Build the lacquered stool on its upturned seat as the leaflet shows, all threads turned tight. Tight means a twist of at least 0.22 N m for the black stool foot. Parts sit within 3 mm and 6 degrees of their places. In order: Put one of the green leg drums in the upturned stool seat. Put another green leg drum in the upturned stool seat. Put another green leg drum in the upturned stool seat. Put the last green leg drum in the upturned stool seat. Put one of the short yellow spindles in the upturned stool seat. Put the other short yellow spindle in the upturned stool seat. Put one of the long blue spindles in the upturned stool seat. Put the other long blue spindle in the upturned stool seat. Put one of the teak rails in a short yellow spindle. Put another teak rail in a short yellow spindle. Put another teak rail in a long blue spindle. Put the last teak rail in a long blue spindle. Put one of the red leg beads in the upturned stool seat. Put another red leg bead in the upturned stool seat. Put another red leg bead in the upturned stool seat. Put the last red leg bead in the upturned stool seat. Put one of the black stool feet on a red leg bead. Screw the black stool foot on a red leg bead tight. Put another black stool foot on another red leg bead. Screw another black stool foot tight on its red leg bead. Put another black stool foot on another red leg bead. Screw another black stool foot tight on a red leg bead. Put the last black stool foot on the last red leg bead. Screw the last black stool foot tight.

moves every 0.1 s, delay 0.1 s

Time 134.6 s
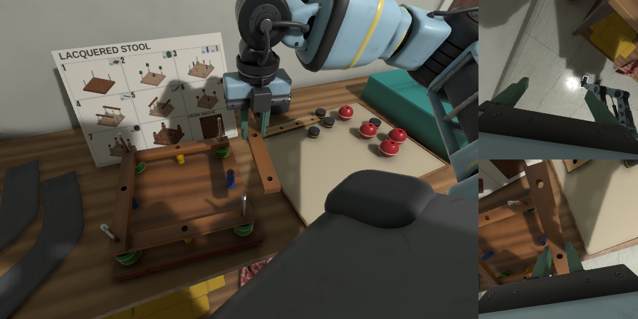C547 R505574339499600500598501519027e581532337 L365581179500600500579500562110e402557119 E461547

R491496501
hold
hold
hold
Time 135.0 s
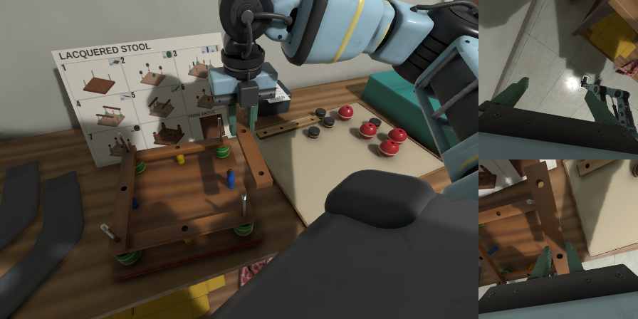C547 R502573339499600500597501523027e579532337 L365581179500600500579500562110e402557119 E461547

hold
R492501494
R485503489
R483505488
